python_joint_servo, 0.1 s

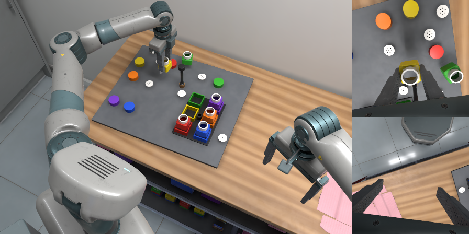R joints 112 32 -90 112 -68 94 -99, 509 -115 1098, 0 0 -100, 0 100 0, 128. L joints 76 69 -71 88 84 -95 -49, 582 564 911, 0 0 -100, 92 40 1, 43. Torso joints 665. Base. Camera 68 -253 1958, 31 46 -83, 81 -59 -2
right.servo_j([1.959, 0.567, -1.569, 1.962, -1.189, 1.639, -1.732])
right.gripper.move(0.128)
left.servo_j([1.319, 1.211, -1.240, 1.532, 1.471, -1.655, -0.856])
left.gripper.move(0.043)
torso.move(0.665)
base.move(0.000, 0.000, 0.000)

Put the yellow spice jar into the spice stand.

right.servo_j([1.961, 0.566, -1.568, 1.959, -1.187, 1.641, -1.734])
left.servo_j([1.376, 1.233, -1.260, 1.726, 1.527, -1.705, -0.650])
left.gripper.move(0.037)
torso.move(0.663)
